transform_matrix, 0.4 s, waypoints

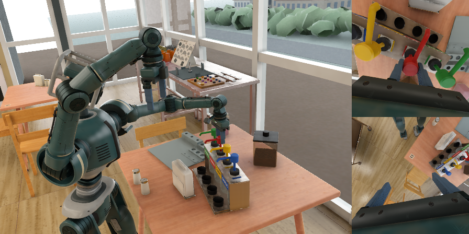R 405 -94 1466, 0 0 -100, 0 100 0, 110. L 525 400 1071, 1 -1 -100, -62 78 -1, 35. Base. Camera 788 -996 1804, -31 87 -38, 95 30 -8
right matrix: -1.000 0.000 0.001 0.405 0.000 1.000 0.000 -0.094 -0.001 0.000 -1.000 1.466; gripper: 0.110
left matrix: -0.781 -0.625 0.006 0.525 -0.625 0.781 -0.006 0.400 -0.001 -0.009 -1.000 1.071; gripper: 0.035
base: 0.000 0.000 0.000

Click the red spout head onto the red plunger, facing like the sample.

right matrix: -1.000 0.000 0.001 0.406 0.000 1.000 0.000 -0.094 -0.001 0.000 -1.000 1.466
left matrix: -0.781 -0.625 0.006 0.525 -0.625 0.781 -0.006 0.400 -0.001 -0.009 -1.000 1.074; gripper: 0.028
